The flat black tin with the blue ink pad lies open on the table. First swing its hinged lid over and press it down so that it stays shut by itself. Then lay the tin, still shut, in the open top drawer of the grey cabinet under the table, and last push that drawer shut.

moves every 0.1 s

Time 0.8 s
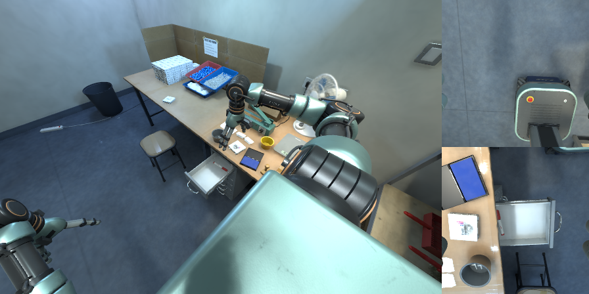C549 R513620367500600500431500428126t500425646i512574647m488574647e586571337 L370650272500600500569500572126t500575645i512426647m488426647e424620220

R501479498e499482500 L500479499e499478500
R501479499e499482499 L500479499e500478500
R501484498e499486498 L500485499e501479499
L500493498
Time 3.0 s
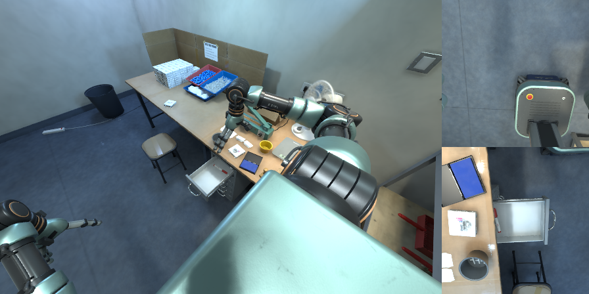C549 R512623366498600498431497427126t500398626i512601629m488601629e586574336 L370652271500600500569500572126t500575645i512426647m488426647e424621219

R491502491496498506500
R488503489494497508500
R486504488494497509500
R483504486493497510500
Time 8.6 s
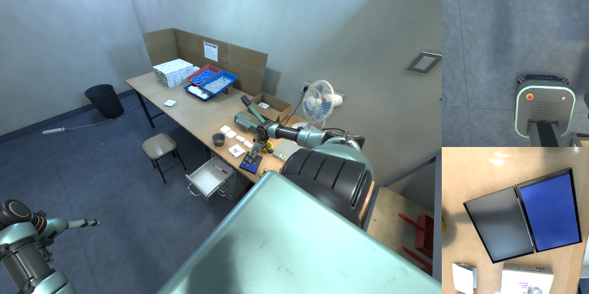C549 R553680389498600507432504426126t500398626i512601629m488601629e592587324 L370652271500600500569500572126t500575645i512426647m488426647e424621219

R504496494496489499500
R503496495496489499500
R503496495497490499500
R502496495497492500500
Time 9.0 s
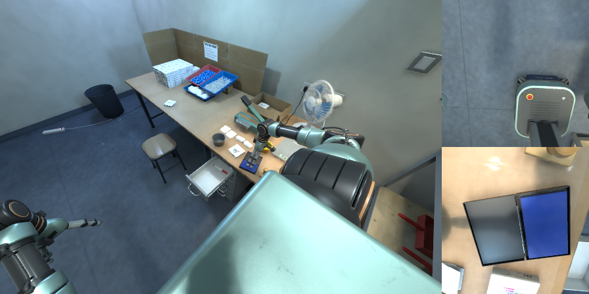C549 R554679387499600501444500417126t500398626i512601629m488601629e592587324 L370652271500600500569500572126t500575645i512426647m488426647e424621219

R502497496498493500500
R502497497498495500500
R501497497499496500500
R501497497499497500500
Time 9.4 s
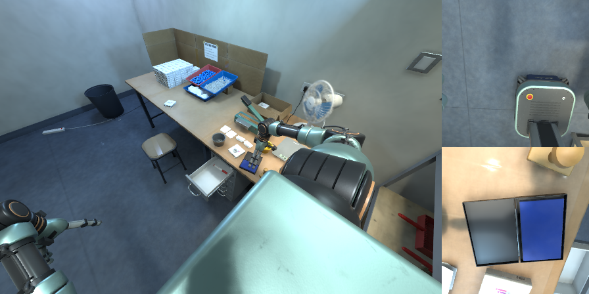C549 R554678386499600499450498413126t500398626i512601629m488601629e592586325 L370652271500600500569500572126t500575645i512426647m488426647e424621219

hold
R500498498500499500500
hold
hold
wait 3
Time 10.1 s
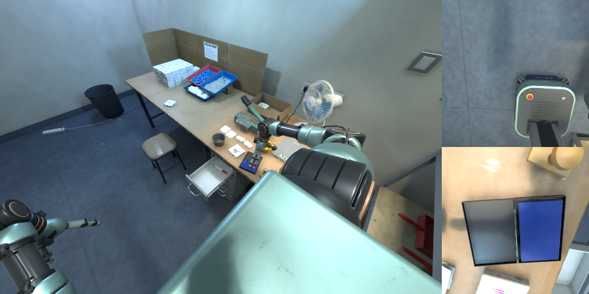C549 R554678386499600498452498412126t500398626i512601629m488601629e592585325 L370652271500600500569500572126t500575645i512426647m488426647e424621219

R501498497
R501497497
hold
hold
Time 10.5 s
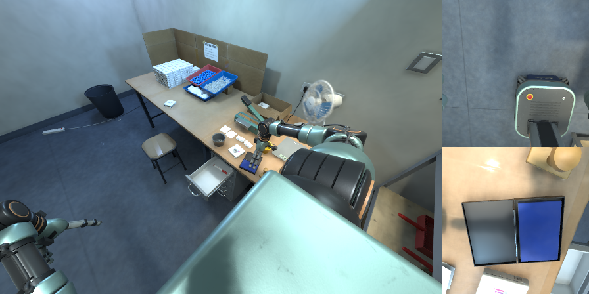C549 R555678386499600498452498413126t500398626i512601629m488601629e592584325 L370652271500600500569500572126t500575645i512426647m488426647e424621219

hold
R484502499t500508508i500490506m500490506
R470506500500500499500t500512510i500487508m500487508
R474510501t500509508i500494504m500494504
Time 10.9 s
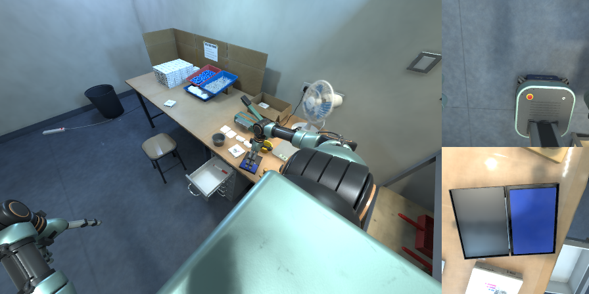C549 R547680386499600498452498412126t500406633i512592635m488592635e588591324 L370652271500600500569500572126t500575645i512426647m488426647e424621219

R491513503t500507504i500494503m500494503
R502520504t500503502i500497502m500497502
R504526504t500507504i500492504m500492504
R503528504t500516508i500485507m500485507
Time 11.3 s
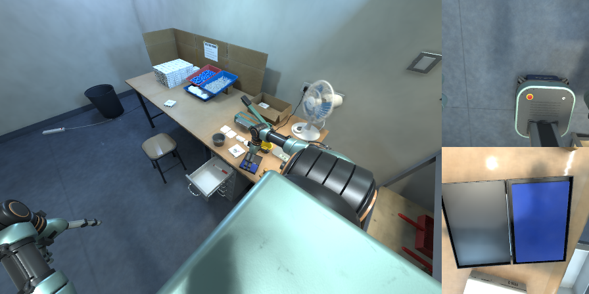C549 R547689388499600498452498413126t500413637i512586638m488586638e581602322 L370652271500600500569500572126t500575645i512426647m488426647e424621219

R503526503500500500500t500499500i500500501m500500501
R501520502t500501501i500498501m500498501
R501514500t500492496i500507497m500507497
R500507499
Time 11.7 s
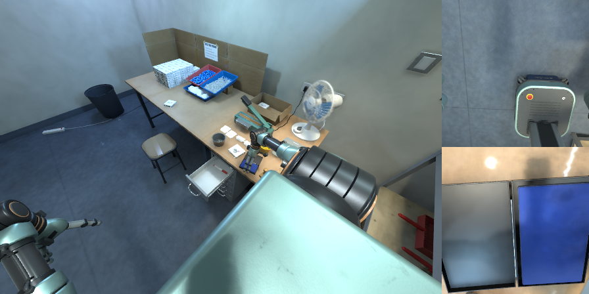C549 R548697389499600497452497412126t500415639i512584640m488584640e574608321 L370652271500600500569500572126t500575645i512426647m488426647e424621219

hold
R500499499t500498499
hold
hold
Rt500504503i500495503m500495503
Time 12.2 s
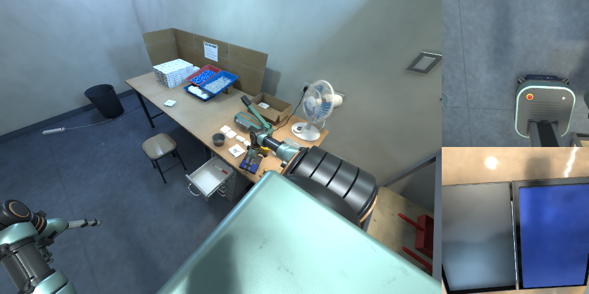C549 R548698389499600498452498413126t500411637i512587638m488587638e574608321 L370652271500600500569500572126t500575645i512426647m488426647e424621219

Rt500512508i500488508m500488508
hold
Rt500503501i500498501m500498501
Rt500505501i500497500m500497500
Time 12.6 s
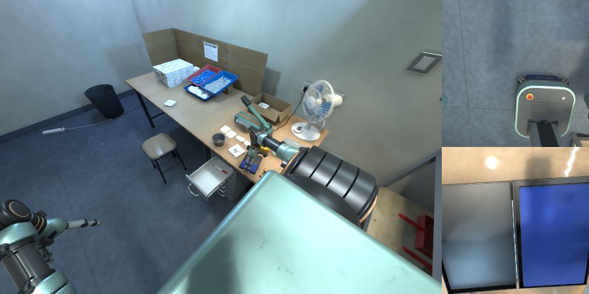C549 R548698389499600498452498412126t500418641i512580643m488580643e574608321 L370652271500600500569500572126t500575645i512426647m488426647e424621219

Rt500508503i500494501m500494501
R500498499501500500500t500509504i500494502m500494502
R500494498505500498500i500494503m500494503
R500491497509500495500
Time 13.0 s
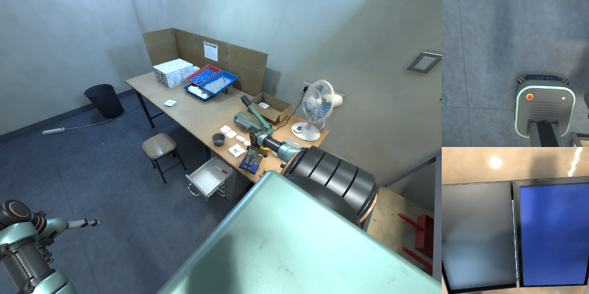C549 R548697389501600502452503413126t500420642i512579643m488580643e575608320 L370652271500600500569500572126t500575645i512426647m488426647e424621219

R499489496512500493500i500493503m500493503
R498488495512500493500t500508504m500492503
R497488494512500494500
R497489493512500494500
